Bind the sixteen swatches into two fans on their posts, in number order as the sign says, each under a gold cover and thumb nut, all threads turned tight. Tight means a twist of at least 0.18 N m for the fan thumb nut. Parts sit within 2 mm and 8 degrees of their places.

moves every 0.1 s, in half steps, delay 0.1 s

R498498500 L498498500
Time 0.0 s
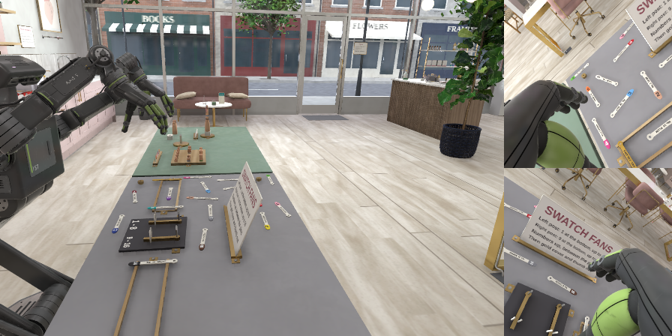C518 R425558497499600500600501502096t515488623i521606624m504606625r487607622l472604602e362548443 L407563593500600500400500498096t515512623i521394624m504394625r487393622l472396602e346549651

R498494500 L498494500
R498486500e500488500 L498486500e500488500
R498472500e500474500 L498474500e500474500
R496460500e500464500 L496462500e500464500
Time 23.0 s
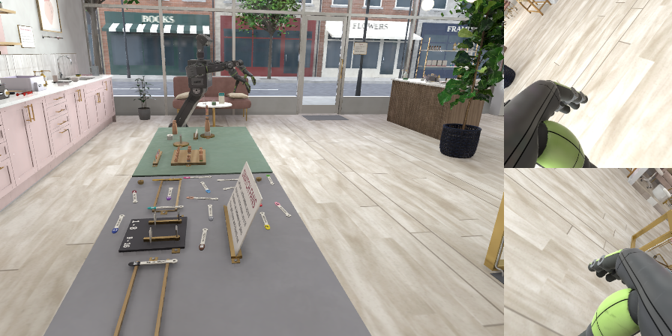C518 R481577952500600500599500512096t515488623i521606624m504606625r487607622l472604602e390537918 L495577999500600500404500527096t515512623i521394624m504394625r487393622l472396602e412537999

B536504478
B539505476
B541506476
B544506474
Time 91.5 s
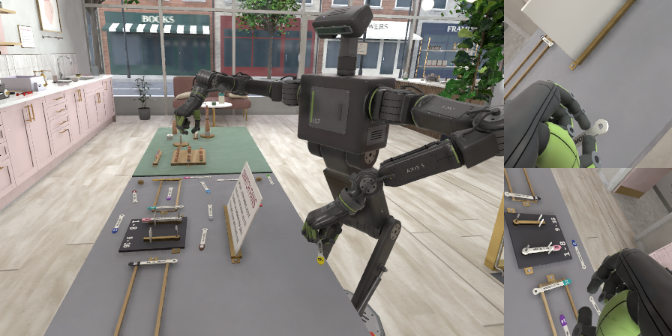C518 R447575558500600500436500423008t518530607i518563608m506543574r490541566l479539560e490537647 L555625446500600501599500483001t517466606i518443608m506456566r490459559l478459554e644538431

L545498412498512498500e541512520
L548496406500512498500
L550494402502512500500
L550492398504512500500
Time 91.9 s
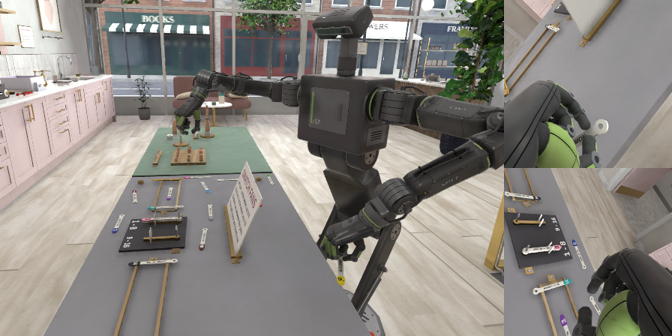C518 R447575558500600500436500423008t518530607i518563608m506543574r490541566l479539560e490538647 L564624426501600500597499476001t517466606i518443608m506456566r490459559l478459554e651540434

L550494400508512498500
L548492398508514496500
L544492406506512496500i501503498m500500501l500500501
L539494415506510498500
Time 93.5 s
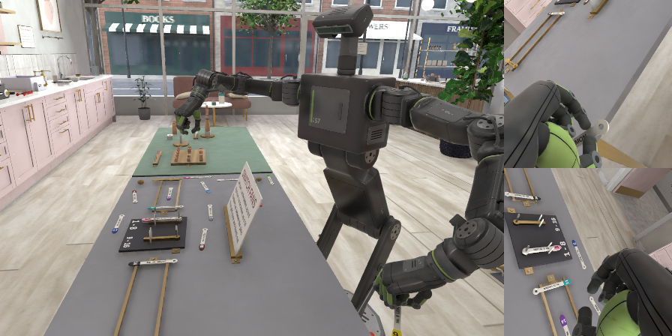C518 R447575557500600500436500423008t518530607i518563608m506543574r490541566l479539560e490537647 L581622391505599511593500462001t518466607i519443607m506456567r490459559l478459554e637543429

hold
hold
B500500498
B500500492
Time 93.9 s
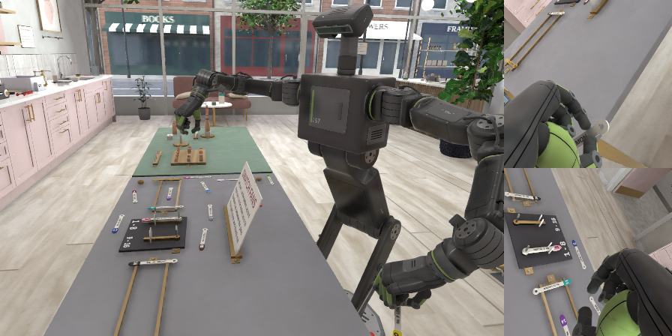C518 R447575558500600500436500423008t518530607i518563608m506543574r490541566l479539560e490537647 L580622391505599511593500462001t518466607i519443607m506456567r490459559l478459554e637543429

B500500482
B500500473
B500500464
B500500455
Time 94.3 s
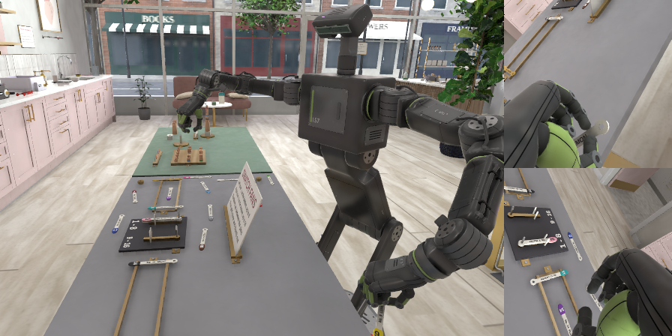C518 R448575568500600500431500428008t518530607i518563608m506543574r490541566l479539560e498537654 L569622392505599511590500455001t518466607i519443607m506456567r490459559l478459554e627543426

B500500447
B500500441
B500500435
B500500428
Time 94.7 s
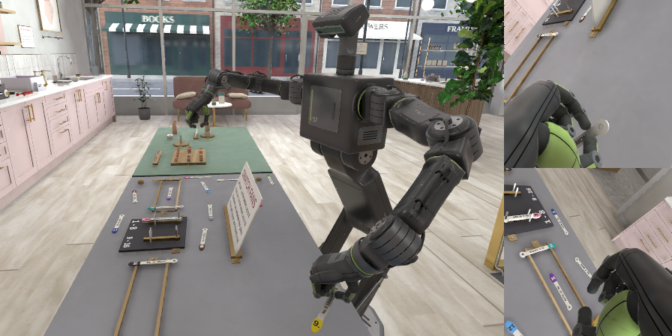C518 R452575592500600500419500441008t518530607i518563608m506543574r490541566l479539560e516537668 L541622398507599510580500441001t518466607i519443607m506456567r490459559l478459554e604543421

B500499424
B499499421
B499500419
Lt501496498i500502500 B500500418
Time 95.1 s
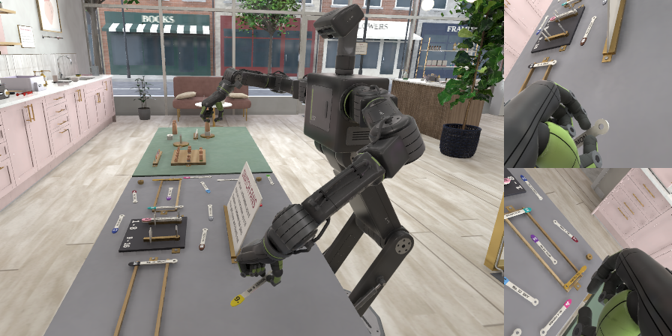C518 R465576623500600500408500461008t518530607i518563608m506543574r490541566l479539560e545537682 L506622413509599508564500424001t518466607i519443607m506456567r490459559l478459554e573543421

B500500417
B500500419
B500500420
B500500424
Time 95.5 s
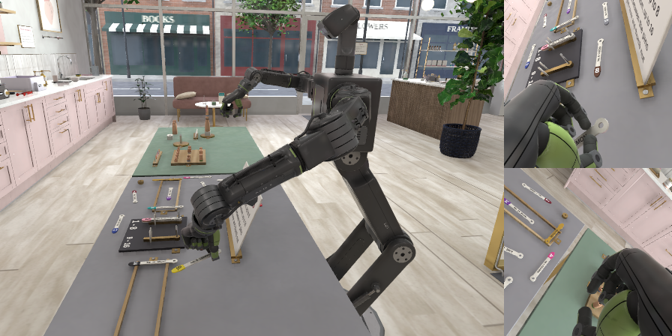C518 R485575651500600500401500485008t518530607i518563608m506543574r490541566l479539560e577537689 L474622438511599505544500410001t518465607i519443608m506456567r490459559l478459554e541543429

B500500427
B500500434
B500500440
B500499446
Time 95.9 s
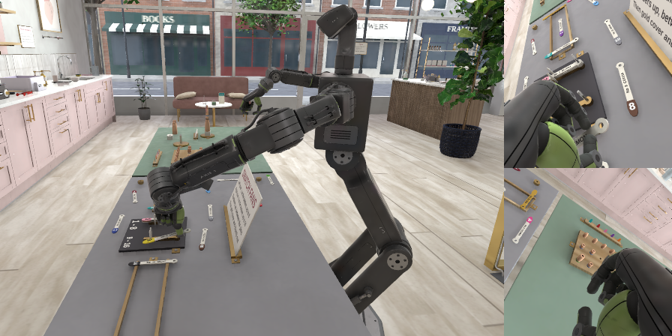C518 R507575670500600500400500505008t518530607i518563608m506543574r490541566l479539560e605537688 L453622463512599503525500403001t518465607i519443608m506456567r490459559l478459554e517543441

B500499453
B500500462
B499500471
B499500480
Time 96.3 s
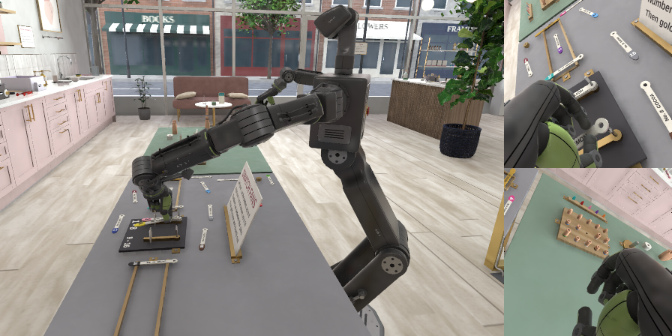C518 R522576679500600500401500517008t518530607i518563608m506543574r490541566l479539560e621537686 L443622481512599501513500401001t518465607i519443608m506456567r490459559l478459554e504543451

B500500490
hold
hold
Lt499497498i500503498
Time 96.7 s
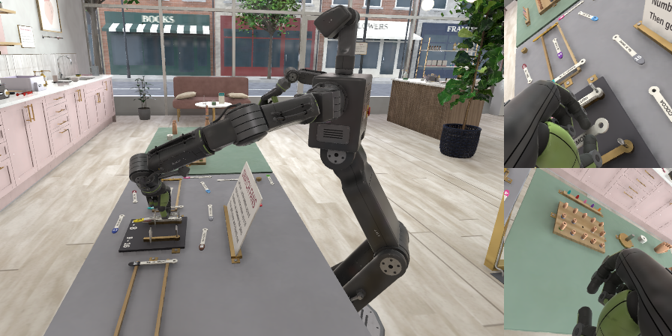C518 R524575680500600500402500519008t518530607i518563608m506543574r490541566l479539560e623537685 L442622483512599501511500401001t518465607i519443608m506456567r490459559l478459554e502543452

hold
hold
L504484498
L504472498
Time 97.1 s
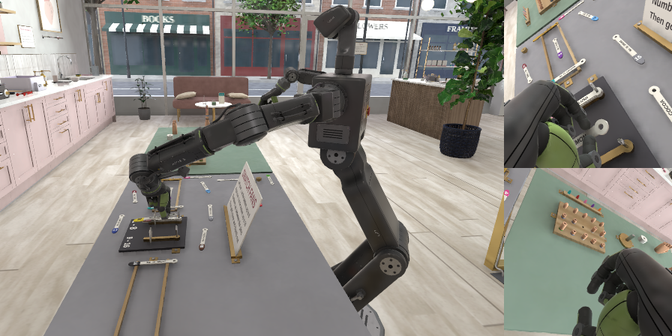C518 R524575680500600500402500519008t518530607i518563608m506543574r490541566l479539560e623537685 L442622483512599501511500401001t517466607i518443608m506456567r490459559l478459554e503543452

L506470496500498500500
L508474494
L508492492500498500500
L508508492
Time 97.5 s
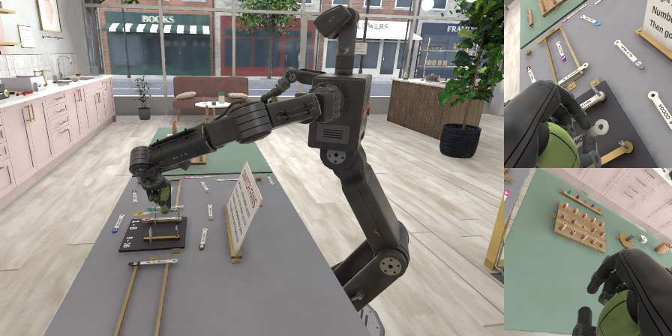C518 R524575680500600500402500519008t518530607i518563608m506543574r490541566l479539560e623537685 L443617482512599502513500401001t517466607i518443608m506456567r490459559l478459554e505541449

L506522494500498500500
L504524496
L504516498
hold
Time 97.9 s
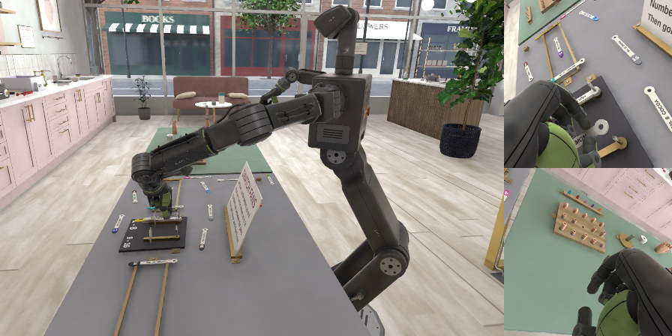C518 R524575680500600500402500519008t518530607i518563608m506543574r490541566l479539560e623537685 L444622481512599502514500401001t517466607i518443608m506456567r490459559l478459554e505543449

hold
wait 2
L502502500
L502508498500498502500
L502516498500498504500
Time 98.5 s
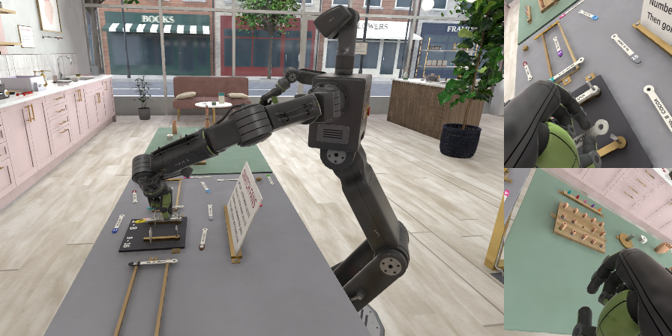C518 R524575680500600500402500519008t518530607i518563608m506543574r490541566l479539560e623537685 L444623481512599502514500401001t517466607i518443608m506456567r490459559l478459554e505543449

L504520496500498504500
L502522498
L502520498500498502500
L502518500
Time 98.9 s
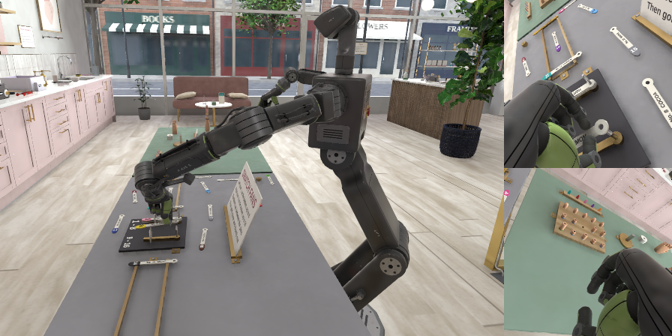C518 R524575680500600500402500519008t518530607i518563608m506543574r490541566l479539560e623537685 L444628480510599502515500401001t517466607i518443608m506456567r490459559l478459554e505545450

L502516498500500504500
L502514500498500508500
L502516500498500510500
L504518500498500512500
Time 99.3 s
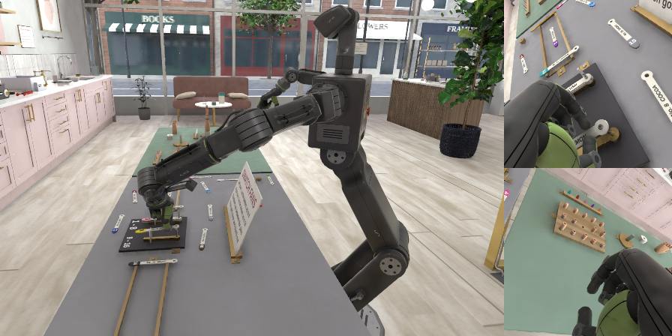C518 R524575680500600500402500519008t518530607i518563608m506543574r490541566l479539560e623537685 L444632480505600501515500401001t517466607i518443608m506456567r490459559l478459554e505546449

L504522500500500510500
L502524500500500506500
L502524500
L502516500
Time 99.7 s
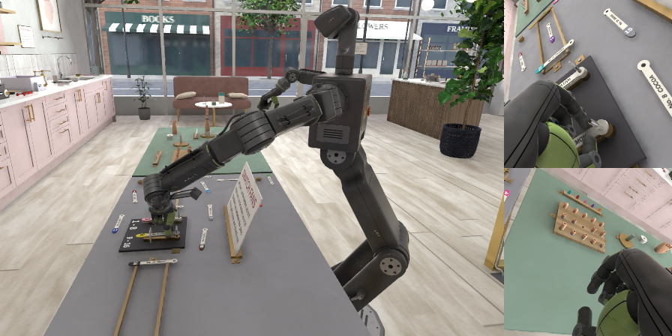C518 R524575680500600500402500519008t518530607i518563608m506543574r490541566l479539560e623537685 L444637480500600500515500401001t517466607i518443608m506456567r490459559l478459554e506548449

L502506500t501498498i501502499e502514500
L500500500t500499500i500501500
Lt500501500i500499500
Lt500503500i499496500
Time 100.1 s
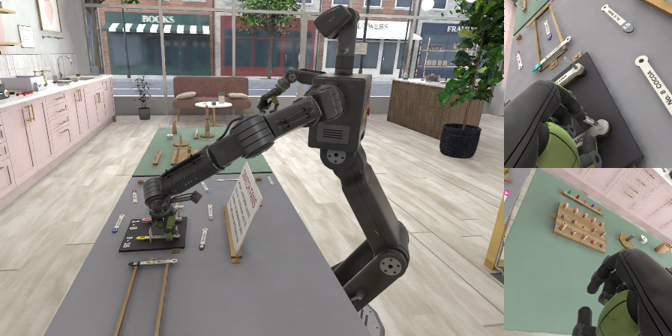C518 R524575680500600500402500519008t518530607i518563608m506543574r490541566l479539560e623537685 L444639480500600500515500401001t517466607i519443608m506456567r490459559l478459554e506550449

Lt500505501i499495500
L502498500t500503500i499495500m500500502r500500502l500500502
Lm500500505r500501505
Lm500500505
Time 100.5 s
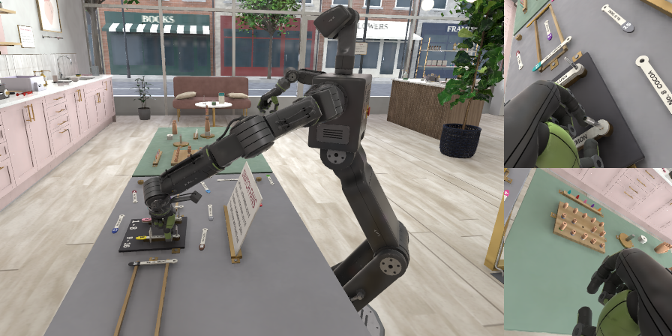C518 R524575680500600500402500519008t518530607i518563608m506543574r490541566l479539560e623537685 L444639480500600500515500401008t517470607i518437608m506456570r490459562l478459556e506550449

Lm500500502r500501503l500500502
Lm500500502r500500502
Ll501502503
Lm500500502
Ll500501501
L502496500
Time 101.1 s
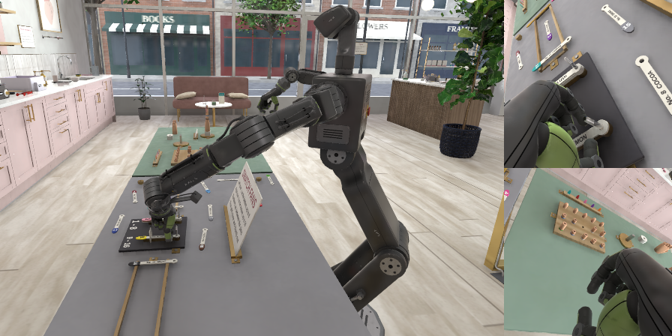C518 R524575680500600500402500519008t518530607i518563608m506543574r490541566l479539560e623537685 L444639480500600500515500401008t517470607i518436608m507457574r490460566l479461560e506550449

L502490500
L502480500l501500500
L502464500
L502452500
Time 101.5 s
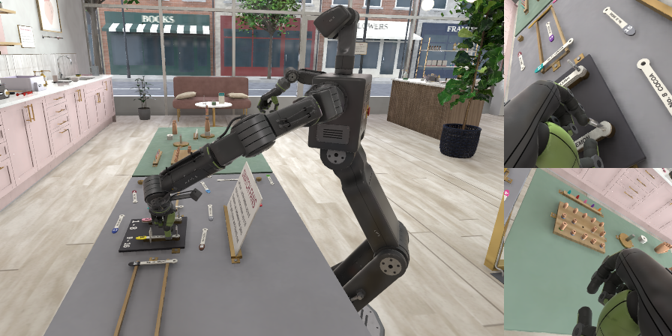C518 R524575680500600500402500519008t518530607i518563608m506543574r490541566l479539560e623537685 L444635480500600500516500401008t517470607i518436608m507457574r490460566l479461559e507548448

L504444504500502500500
L509442514500504500500
L519454533500510500500
L528468553500518500500
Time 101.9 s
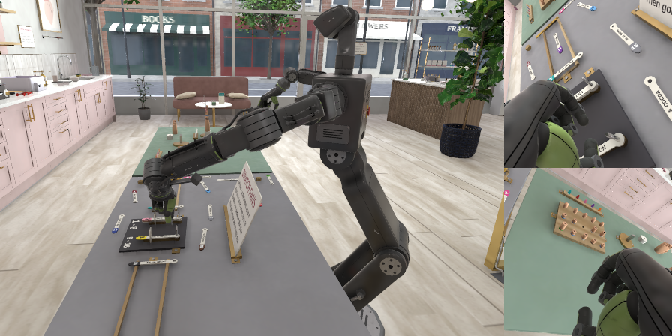C518 R524575680500600500402500519008t518530607i518563608m506543574r490541566l479539560e623537685 L446624483500600500512500401008t517470607i518436608m507457574r490460566l479461559e511544444

L535484575500524500500
L543496588500528500500e486492509
L548502596500530500500e477496517
L548502596500532500500
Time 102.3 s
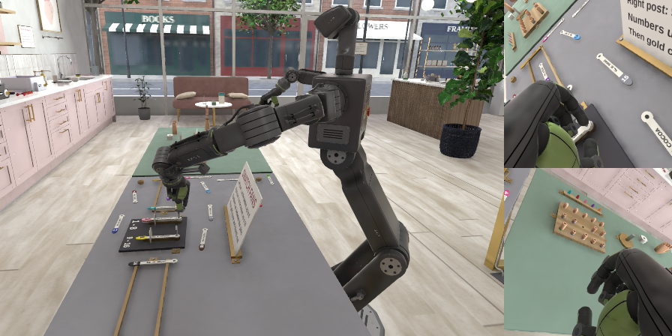C518 R524576680500600500402500519008t518530607i518563608m506543574r490541566l479539560e623537685 L454622501500600500492500400008t517470607i518436608m507457574r490460566l479461559e508543446

L548504596500532500500
L548502596502530500500
L548502596502530500500
L548502598500532500500e460504543
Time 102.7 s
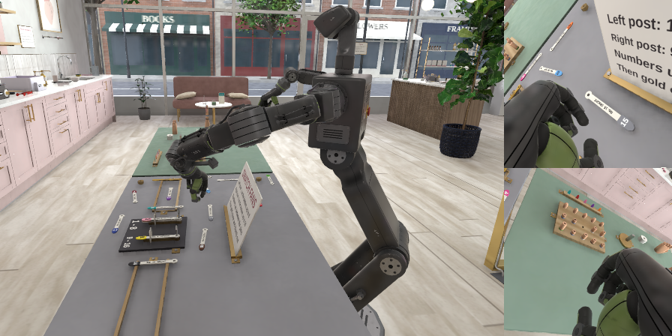C518 R524575680500600500402500519008t518530607i518563608m506543574r490541566l479539560e623537685 L464623522500600500469500405008t517470607i518436608m507457574r490460566l479461559e502544452

L550502598500532500500e454506554
L551500594500530500500e458506554
L553502590502530500500e460508559
L557500590502530500500e460506565
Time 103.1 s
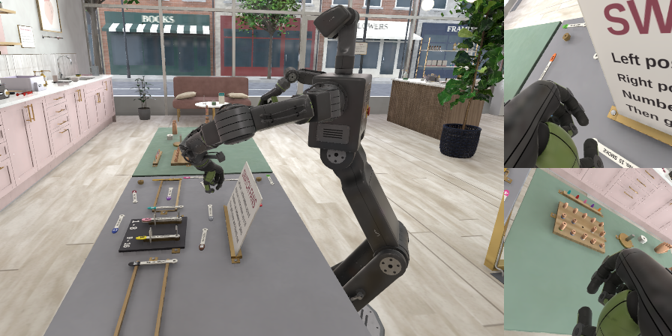C518 R524576680500600500402500519008t518530607i518563608m506543574r490541566l479539560e623537685 L475624543500600500448500415008t517470607i518436608m507457574r490460566l479461559e493546464

L559498590500530500500e459506575
L559498590500532500500e463508577
L559498588502532500500e467510583
L561498588502530498500e471510589
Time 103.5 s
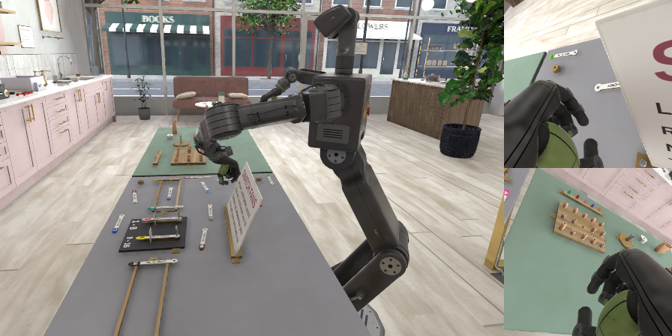C518 R524576680500600500402500519008t518530607i518563608m506543574r490541566l479539560e623537685 L487624562500600500429500429008t517470607i518436608m507457574r490460566l479461559e485547481

L561498588500530500500
L563502584500530500500
L567506583502532500500
L569512579502532500500e496516602
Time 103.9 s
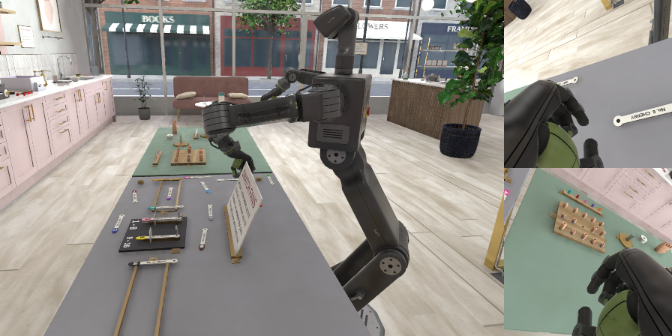C518 R524576681500600500402500519008t518530607i518563608m506543574r490541566l479539560e623537685 L501625582500600500415500448008t517470607i518436608m507457574r490460566l479461559e481550502

L569514575500530500500
L573514575500530500500
L573516575502530500500
L573516573502530500500e530522607
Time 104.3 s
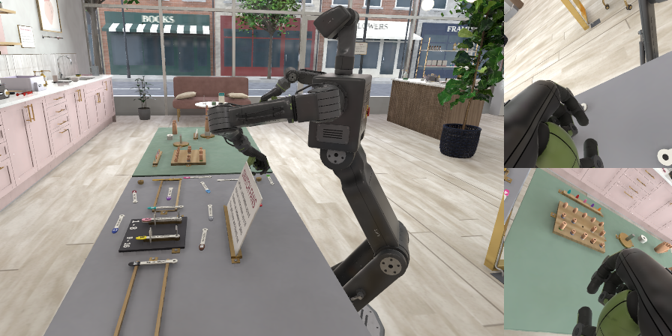C518 R524576681500600500402500519008t518530607i518563608m506543574r490541566l479539560e623537685 L516629598500600499405500468008t517470607i518436608m507457574r490460566l479461559e483555524

L566514564502528500500e534516597
L556512554500524500500
L541508540500516500500
L525502523502510500500
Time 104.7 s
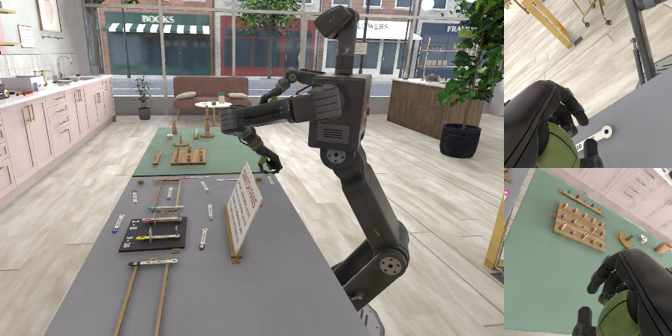C518 R524576681500600500402500519008t518530607i518563608m506543574r490541566l479539560e623537685 L528632611500600499401500485008t517470607i518436608m507457574r490460566l479461559e490559542

L512500508
hold
hold
hold
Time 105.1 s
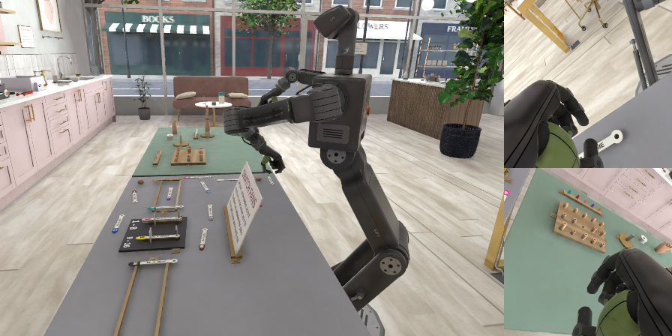C518 R524576680500600500402500519008t518530607i518563608m506543574r490541566l479539560e623537685 L529632612500600500401500487008t517470607i518436608m507457574r490460566l479461559e491559543

hold
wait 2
L498498496
hold
hold
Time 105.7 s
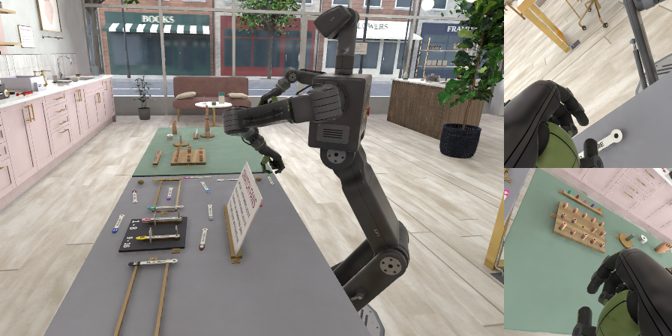C518 R524576680500600500402500519008t518530607i518563608m506543574r490541566l479539560e623537685 L529632612500600500401500487008t517470607i518436608m507457574r490460566l479461559e491559543

hold
L502506498e506518500
L500518498e510530498
L500532498e516540501
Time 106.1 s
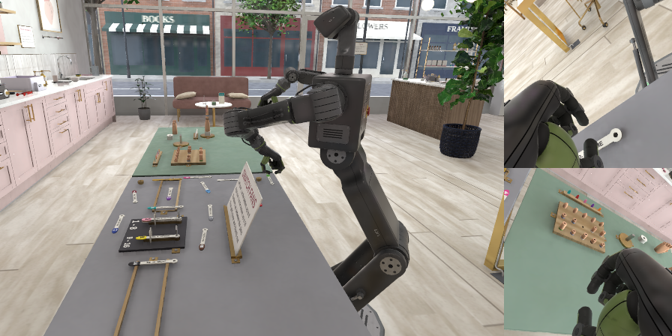C518 R524576681500600500402500519008t518530607i518563608m506543574r490541566l479539560e623537685 L529634612500600500401500487008t517470607i518436608m507457574r490460566l479461559e492562542

L500540500e520544501
L500538500e522544503
L500530498e520540503
L500518498e514526501
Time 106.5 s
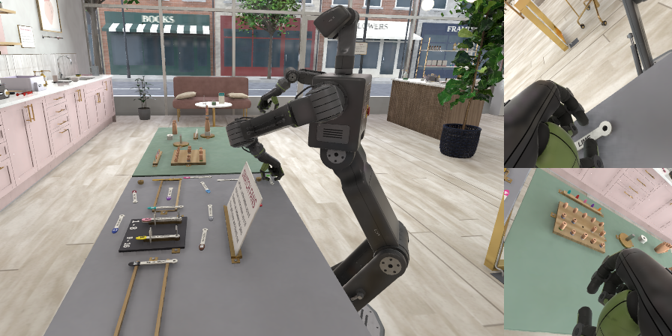C518 R524576681500600500402500519008t518530607i518563608m506543574r490541566l479539560e623537685 L529642613500600500401500487008t517470607i518436608m507457574r490460566l479461559e496571542

L500510496e510518500
Le506510502
hold
hold
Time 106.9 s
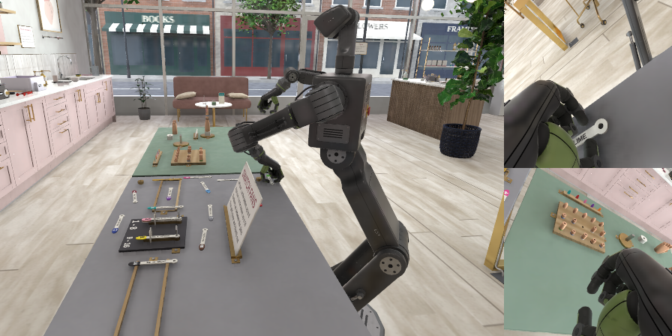C518 R524576680500600500402500519008t518530607i518563608m506543574r490541566l479539560e623537685 L529643613501600500401501487008t517470606i518437607m507457574r490460566l479461559e497574542

Lt500495500i500505501
hold
Li500505500
Li500505500
Lt500499500i500505500
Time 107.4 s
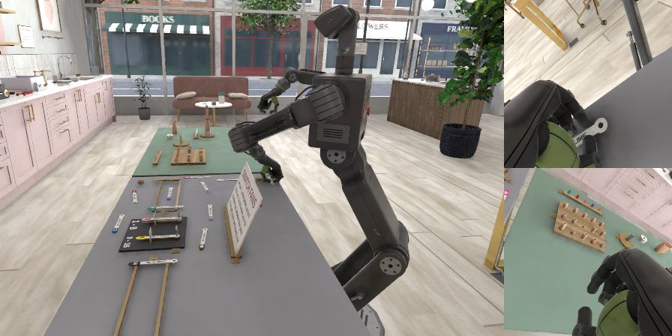C518 R524576680500600500402500519008t518530607i518563608m506543574r490541566l479539560e623537685 L529643613501600500401501487001t517465607i518442608m507457574r490460566l479461559e497574542

Lt500502499i500501499
Lt500499498i500501498m500500497r500500498l500500498
Li500501499r500500497
Lt500497499i500502500m500500497l500500497
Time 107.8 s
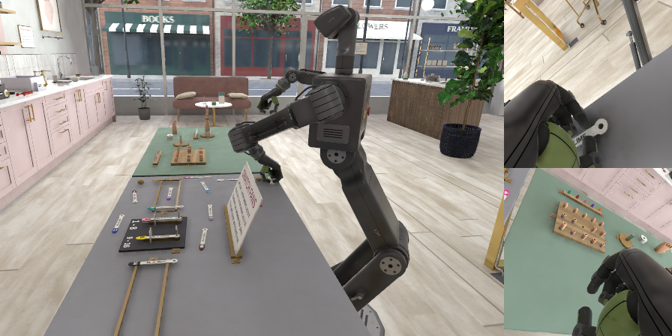C518 R524576681500600500402500519008t518530607i518563608m506543574r490541566l479539560e623537685 L529643613501600500401501487001t517466606i519443607m507456572r490460564l479461558e497574542

Lm500500497r500500497
Lm500500497r500500497l500500498
Lt501498499m500500497l500499498
L500498498m500500497r499499498
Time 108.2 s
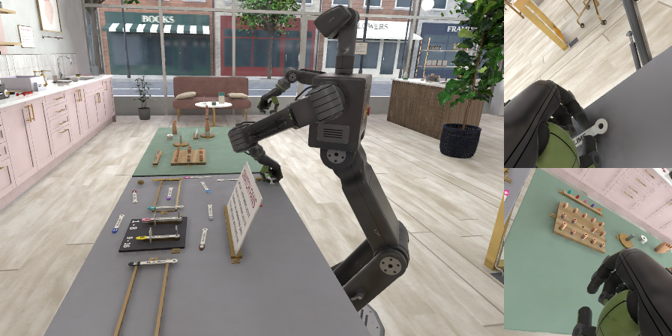C518 R524576680500600500402500519008t518530607i518563608m506543574r490541566l479539560e623537685 L529643613501600500401501487001t517466606i518443607m507456568r491460561l479461555e497574542

L500492498e504506500
L502482496e502508498
L500472494e496500494
L494460488500494500500t500497499i501503499m500500501e485490483
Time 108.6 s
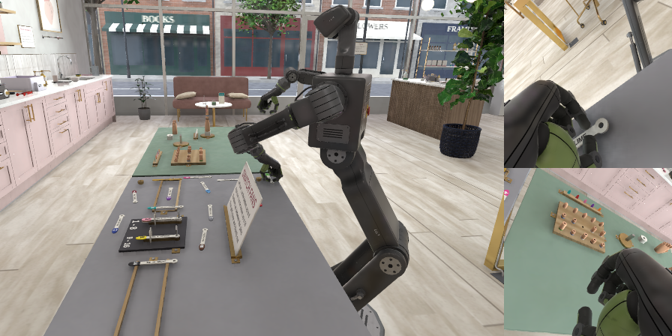C518 R524576681500600500402500519008t518530607i518563608m506543574r490541566l479539560e623537685 L528640612500600500401500487001t518466606i518443608m507456566r490459560l478460554e497574540

L487450477500486500500
L474448459500474500500
L460450438500462500500
L449454422500452500500
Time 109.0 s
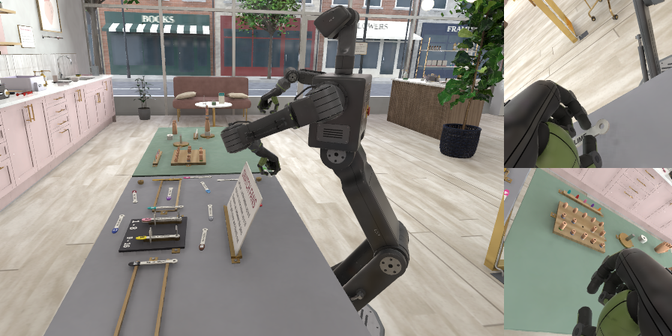C518 R524576681500600500402500519008t518530607i518563608m506543574r490541566l479539560e623537685 L523630604500600500405500469001t518466606i519443608m507456567r490459560l478460554e489571527

L445456414500446500500e467470371
L443460412500444500500
L441460410500442500500
L441460410500442500500
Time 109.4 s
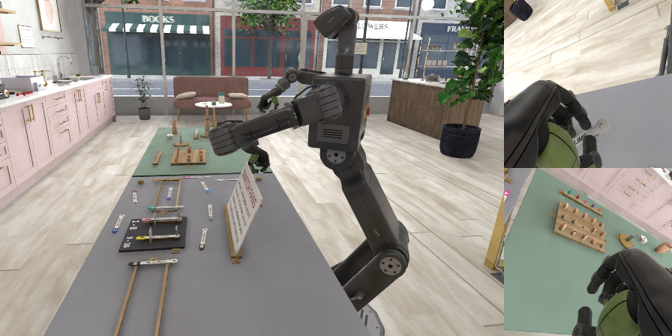C518 R524575680500600500402500519008t518530607i518563608m506543574r490541566l479539560e623537685 L510621586500600500425500433001t518466606i519443608m507456567r490459560l478460554e485564497

L441460410500444500500
L439460410500442500500
L441460410498442498500e536456387
L441460410498444498500e544454396
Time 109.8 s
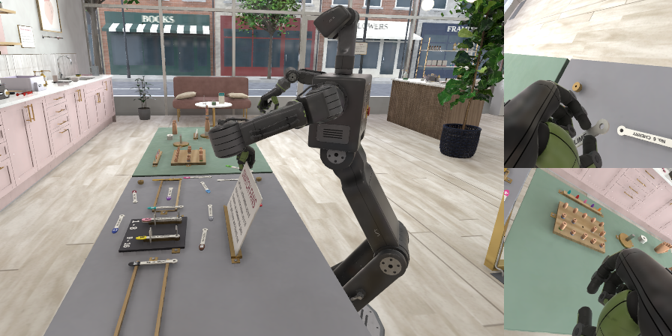C518 R524576680500600500402500519008t518530607i518563608m506543574r490541566l479539560e623537685 L497613567500600500460500408001t518466606i519443608m507456567r490459560l478460554e491556471

L441460410500444500500e552454406
L441462410500446500500e559462410
L441464410500450500500e561466424
L441472408498460500500
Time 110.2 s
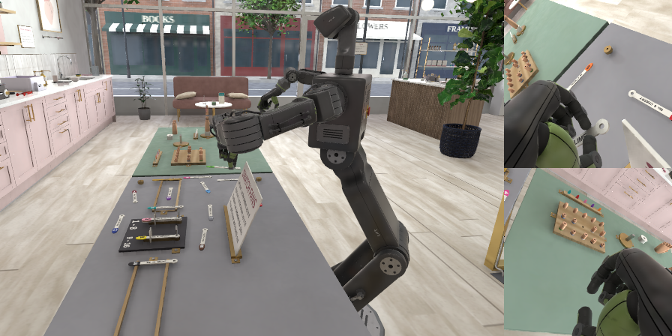C518 R524576680500600500402500519008t518530607i518563608m506543574r490541566l479539560e623537685 L484605548500600500499500400001t518466606i519443608m507456567r490459560l478460554e503548452

L441478406498470500500
L439488406500482500500
L439494406
L440496404
